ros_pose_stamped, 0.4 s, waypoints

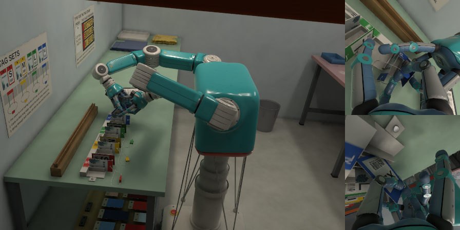R 464 -99 77, -66 23 -72, -75 -8 66, 0, tips 0 -6 111, 84 0 117, 0 7 111, -84 0 118. L 471 -71 83, 82 -3 -58, 58 -3 82, 2, tips 0 8 111, 76 0 121, 0 -8 111, -75 0 122. Base. Camera 227 1302 788, 0 -89 -46, -100 -5 8
right_pose: {position: {x: 0.4641, y: -0.0992, z: 0.0775}, orientation: {x: 0.651, y: -0.659, z: -0.338, w: 0.166}}
right_gripper: {position: 0.0000}
right_thumb: {thumb_x: 0.0000, thumb_y: -0.0064, thumb_z: 0.1106}
right_index: {index_x: 0.0843, index_y: 0.0000, index_z: 0.1175}
right_middle: {middle_x: 0.0000, middle_y: 0.0070, middle_z: 0.1109}
right_ring: {ring_x: -0.0841, ring_y: 0.0000, ring_z: 0.1175}
left_pose: {position: {x: 0.4711, y: -0.0711, z: 0.0826}, orientation: {x: 0.642, y: 0.613, z: 0.323, w: 0.329}}
left_gripper: {position: 0.0020}
left_thumb: {thumb_x: 0.0000, thumb_y: 0.0077, thumb_z: 0.1113}
left_index: {index_x: 0.0756, index_y: 0.0000, index_z: 0.1215}
left_middle: {middle_x: 0.0000, middle_y: -0.0077, middle_z: 0.1112}
left_ring: {ring_x: -0.0753, ring_y: 0.0000, ring_z: 0.1222}
base: {forward: 0.0000, left: 0.0000, turn_left: 0.000}

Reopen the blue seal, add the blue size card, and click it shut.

right_pose: {position: {x: 0.4643, y: -0.0993, z: 0.0776}, orientation: {x: 0.651, y: -0.659, z: -0.339, w: 0.166}}
right_gripper: {position: 0.0001}
right_thumb: {thumb_x: 0.0000, thumb_y: -0.0009, thumb_z: 0.1064}
right_index: {index_x: 0.0764, index_y: 0.0000, index_z: 0.1211}
right_middle: {middle_x: 0.0000, middle_y: -0.0020, middle_z: 0.1044}
right_ring: {ring_x: -0.0765, ring_y: 0.0000, ring_z: 0.1216}
left_pose: {position: {x: 0.4710, y: -0.0711, z: 0.0825}, orientation: {x: 0.643, y: 0.612, z: 0.322, w: 0.329}}
left_gripper: {position: 0.0000}
left_thumb: {thumb_x: 0.0000, thumb_y: -0.0043, thumb_z: 0.1006}
left_index: {index_x: 0.0763, index_y: 0.0000, index_z: 0.1220}
left_middle: {middle_x: 0.0000, middle_y: 0.0098, middle_z: 0.0957}
left_ring: {ring_x: -0.0752, ring_y: 0.0000, ring_z: 0.1223}
base: {forward: 0.0002, left: 0.0000, turn_left: 0.000}
